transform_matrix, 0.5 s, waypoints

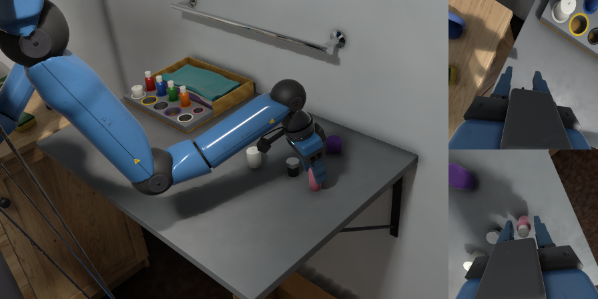R 527 -449 52, 23 -12 -97, -46 -89 0, 44. L 410 289 92, 36 8 -93, 22 -98 0, 46. Base. Camera -323 -1035 846, 57 59 -57, 65 -75 -12
right matrix: 0.858 -0.461 0.227 0.527 -0.444 -0.887 -0.122 -0.449 0.258 0.004 -0.966 0.052; gripper: 0.044
left matrix: 0.905 0.221 0.363 0.410 0.205 -0.975 0.083 0.289 0.372 -0.001 -0.928 0.092; gripper: 0.046
base: 0.000 0.000 0.000

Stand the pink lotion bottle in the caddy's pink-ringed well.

right matrix: 0.858 -0.461 0.228 0.526 -0.444 -0.887 -0.123 -0.449 0.259 0.004 -0.966 0.045; gripper: 0.030
